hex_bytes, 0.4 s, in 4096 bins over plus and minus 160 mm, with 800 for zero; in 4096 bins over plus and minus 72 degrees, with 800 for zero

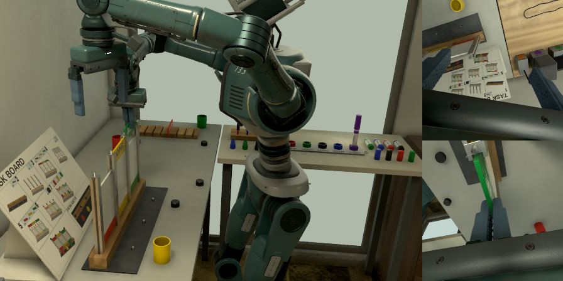R -245 482 1325, 1 98 19, -100 -1 8, 4. L -218 274 877, 0 100 0, -56 0 -83, 110. Base. Camera 763, 1 37 93, 100 -3 0

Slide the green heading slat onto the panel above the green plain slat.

81780187C800800800FFF800800800800800800000800800800
